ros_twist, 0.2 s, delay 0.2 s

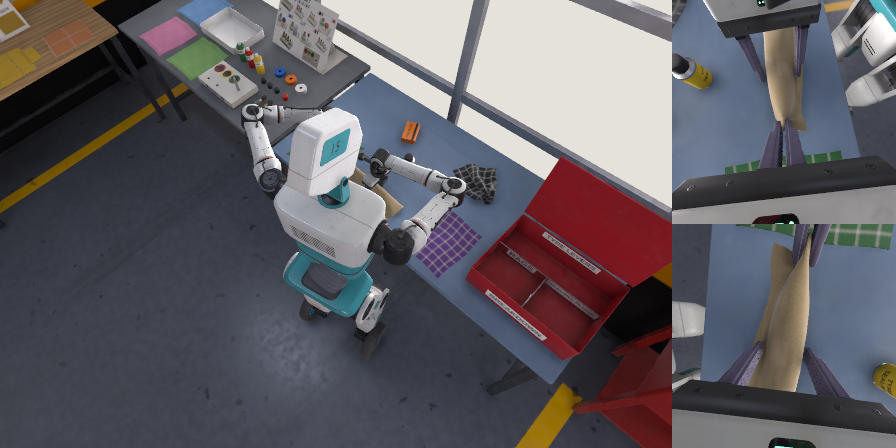R 390 37 16, 3 13 -99, 97 -23 0, 76. L 425 170 69, -10 -41 -91, -97 23 0, 6. Base. Camera -461 -442 1489, 37 32 -87, 53 -84 -8

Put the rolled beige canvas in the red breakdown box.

right_twist: {linear: {x: 0.000, y: 0.000, z: 0.000}, angular: {x: 0.00, y: 0.00, z: 0.00}}
right_gripper: {position: 0.036}
left_twist: {linear: {x: 0.000, y: 0.000, z: 0.000}, angular: {x: 0.00, y: 0.00, z: 0.00}}
left_gripper: {position: 0.006}
cmd_vel: {linear: {x: 0.000, y: 0.000}, angular: {z: 0.00}}
